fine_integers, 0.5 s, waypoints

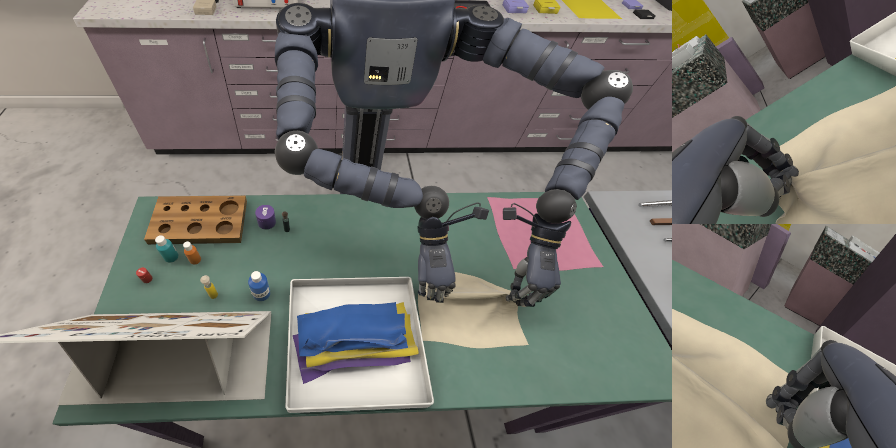R 623 92 65, 10 18 -98, 99 -7 8, 0, tips 14 47 118, 24 49 125, 4 50 124, -13 51 122, -28 53 109. L 634 257 65, 7 -19 -98, -99 7 -8, 0, tips 14 -52 119, 22 -57 126, 4 -58 126, -12 -48 121, -28 -52 109. Base. Camera 978 -198 826, -59 6 -80, 6 100 3
62314,9222,6452,-22338,-20885,-3016,0,1389,4744,11773,2375,4901,12527,375,4964,12409,-1269,5075,12182,-2758,5269,10892,63431,25740,6498,20653,-22374,2890,0,1398,-5210,11937,2208,-5653,12617,362,-5789,12614,-1201,-4837,12094,-2791,-5201,10889,0,0,0

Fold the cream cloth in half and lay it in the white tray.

61128,9283,6435,-22183,-20872,-2917,9600,1237,-1522,12037,2464,10598,12402,380,10657,12585,-1344,10571,12228,-2922,9952,10522,62841,25703,5094,20697,-22218,2781,0,1548,-4060,12287,2058,-5904,12567,362,-6339,12614,-1351,-6053,12393,-3091,-6251,11089,4,-1,1
